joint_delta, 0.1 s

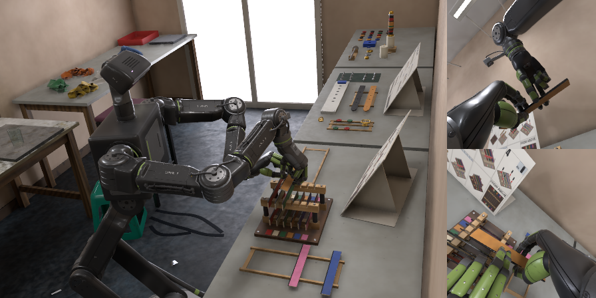R joints 84 13 -68 74 61 -103 69, 554 -41 236, -33 8 -94, 91 -25 -34, 25, tips 15 27 124, 23 67 126, 6 67 125, -10 41 61, -22 40 55. L joints 81 22 -119 109 -38 -91 123, 550 3 231, 91 -24 -35, -36 1 -93, 2, tips 15 -37 125, 24 -54 126, 7 -54 126, -10 -40 66, -21 -39 59. Torso joints 420. Base. Camera 600 -1389 1051, -17 88 -45, 98 12 -13

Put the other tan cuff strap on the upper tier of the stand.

R500500500500500500500485t499505499i499498499m500498500r500499500l500500500 L500500500500500500500499t501493498i500500500m499503498r500500500l500500500 B500500500
